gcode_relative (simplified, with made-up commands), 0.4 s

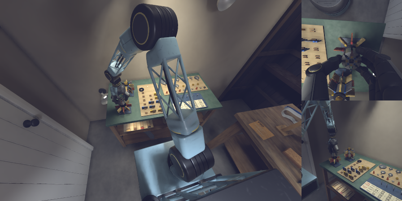R 643 277 170, -1 2 -100, 8 100 2, 50, tips 0 -38 176, 30 19 178, 0 35 178, -30 19 178. Camera 13 184 904, 60 -16 -79, -26 -96 0

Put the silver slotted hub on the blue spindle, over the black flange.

G91 G1 X0.0 Y0.0 Z-22.0 A0.0 B0.0 C0.0 S35.0
